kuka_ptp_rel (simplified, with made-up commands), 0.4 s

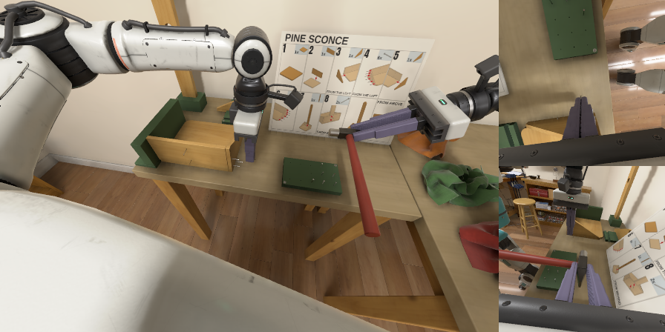R joints 70 35 -53 60 -58 91 -76, 551 -121 127, -15 85 -50, 98 17 0, 21. L joints 100 35 -96 104 98 -88 -12, 439 132 52, 0 1 -100, -99 -16 0, 1. Torso joints 293. Base. Head 20 52. Camera 141 26 414, 58 21 -79, 34 -94 0

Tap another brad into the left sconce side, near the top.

R: PTP_REL {A1 -5.77, A2 4.78, A3 -0.09, A4 27.45, A5 -1.55, A6 -14.19, A7 15.94}
R: GRIP(0.5)
L: PTP_REL {A1 4.87, A2 2.91, A3 2.43, A4 0.00, A5 4.25, A6 -5.70, A7 -2.42}
L: GRIP(0.0)
